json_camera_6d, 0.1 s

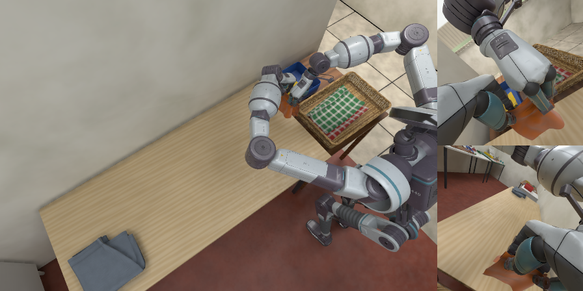R 432 -241 1534, 4 43 90, -82 54 -22, 0, tips 21 47 154, 28 67 155, 9 66 156. L 379 -309 1567, 3 43 90, -82 53 -22, 0, tips 22 -46 154, 28 -66 155, 3 -61 154. Base. Camera 1500, -4 -43 -90
{"right": {"position": [0.432, -0.241, 1.534], "rotation": [0.576, 0.726, -0.375, -0.816, 0.535, -0.218], "gripper": 0.000, "thumb": [0.021, 0.047, 0.154], "index": [0.028, 0.067, 0.155], "middle": [0.009, 0.066, 0.156]}, "left": {"position": [0.379, -0.309, 1.567], "rotation": [0.574, 0.731, -0.368, -0.818, 0.531, -0.220], "gripper": 0.000, "thumb": [0.022, -0.046, 0.154], "index": [0.028, -0.066, 0.155], "middle": [0.003, -0.061, 0.154]}, "base": [0.000, 0.000, 0.000]}

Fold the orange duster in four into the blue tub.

{"right": {"position": [0.432, -0.240, 1.534], "rotation": [0.576, 0.726, -0.375, -0.816, 0.536, -0.217], "gripper": 0.000, "thumb": [0.027, 0.088, 0.135], "index": [0.029, 0.042, 0.143], "middle": [0.007, 0.051, 0.148]}, "left": {"position": [0.378, -0.308, 1.567], "rotation": [0.574, 0.731, -0.368, -0.818, 0.532, -0.220], "gripper": 0.000, "thumb": [0.026, -0.084, 0.136], "index": [0.029, -0.042, 0.144], "middle": [0.007, -0.048, 0.148]}, "base": [0.001, -0.019, 0.000]}
